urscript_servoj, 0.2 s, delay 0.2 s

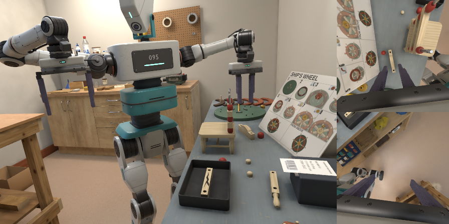R joints 27 105 -5 127 -65 99 -146, 285 -389 246, 0 0 -100, 0 -100 0, 128. L joints 117 62 -112 113 -78 87 23, 412 297 165, 0 0 -100, -43 -90 0, 39. Torso joints 364. Base. Camera 1090 -437 392, -86 44 -25, 48 87 -9
servoj([0.4777, 1.8335, -0.0949, 2.2120, -1.1418, 1.7347, -2.5409]) # right
rq_move(0) # right
servoj([2.0348, 1.0865, -1.9486, 1.9703, -1.3628, 1.5249, 0.3932]) # left
rq_move(177) # left
set_torso([0.364])
set_base([0.000, 0.000, 0.0000])

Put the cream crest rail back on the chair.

servoj([0.4819, 1.8331, -0.1014, 2.2144, -1.1446, 1.7328, -2.5406]) # right
servoj([1.8859, 1.1162, -2.0600, 1.9984, -1.5297, 1.3287, 0.4244]) # left
set_torso([0.365])
set_base([0.000, 0.000, -0.0003])
